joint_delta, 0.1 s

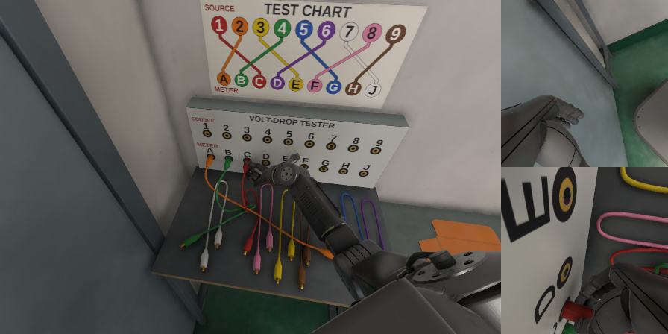R joints 16 19 -2 72 57 -42 136, 635 -274 974, 91 40 7, 4 7 -100, 12, tips 6 27 104, 19 51 104, 5 53 105, -9 36 47, -18 35 43. L joints -52 5 0 115 0 -46 0, 120 224 793, -34 6 -94, -94 4 34, 81, tips 13 10 103, 18 -89 104, 3 -90 105, -11 -90 102, -24 -88 86. Torso joints 904. Base. Head -26 47. Camera 116 -32 1574, 62 -30 -73, -43 -90 0

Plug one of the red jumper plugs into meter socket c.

R497497501509490506507488t510531485i499486495m500484493r500500500l500500500 L503499499499499497500500t500500500 B500500500
